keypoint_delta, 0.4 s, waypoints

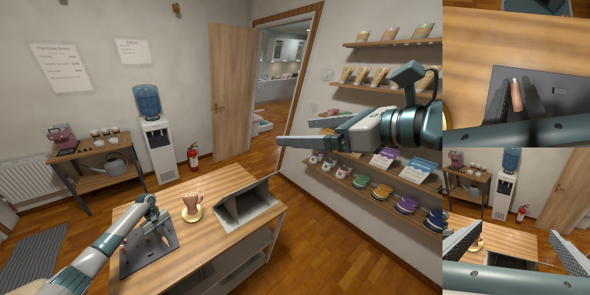R 211 171 367, -46 41 79, 83 -12 54, 128. L -280 813 393, 30 91 -29, -69 0 -72, 24. Base. Camera 841, 0 52 86, 100 0 0

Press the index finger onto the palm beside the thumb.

R500500500500500499500500499 L538490462414521583414521583 B500500500
